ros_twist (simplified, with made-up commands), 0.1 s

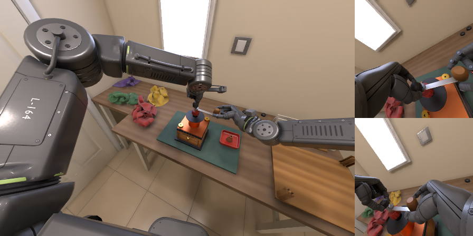R 545 -85 229, 22 91 -36, 97 -24 0, 18, tips 13 18 104, 13 61 105, 5 36 62, -8 34 56, -18 33 50. L 564 5 246, 0 0 -100, -99 -11 0, 11, tips 12 -23 104, 12 -56 105, 6 -38 53, -8 -36 47, -18 -35 43. Base. Camera 134 13 576, 70 13 -70, 18 -98 0

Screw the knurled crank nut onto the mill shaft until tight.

right_twist: {linear: {x: 0.000, y: 0.000, z: 0.000}, angular: {x: 0.00, y: 0.00, z: 0.00}}
right_gripper: {position: 0.018}
right_thumb: {thumb_x: 0.000, thumb_y: 0.000, thumb_z: 0.000}
right_index: {index_x: 0.000, index_y: 0.000, index_z: 0.000}
right_middle: {middle_x: 0.000, middle_y: 0.000, middle_z: 0.000}
right_ring: {ring_x: 0.000, ring_y: 0.000, ring_z: 0.000}
right_little: {little_x: 0.000, little_y: 0.000, little_z: 0.000}
left_twist: {linear: {x: 0.009, y: -0.007, z: 0.005}, angular: {x: 0.00, y: 0.00, z: 0.00}}
left_gripper: {position: 0.000}
left_thumb: {thumb_x: 0.000, thumb_y: 0.000, thumb_z: 0.000}
left_index: {index_x: 0.000, index_y: 0.000, index_z: 0.000}
left_middle: {middle_x: 0.000, middle_y: 0.000, middle_z: 0.000}
left_ring: {ring_x: 0.000, ring_y: 0.000, ring_z: 0.000}
left_little: {little_x: 0.000, little_y: 0.000, little_z: 0.000}
cmd_vel: {linear: {x: 0.000, y: 0.000}, angular: {z: 0.00}}
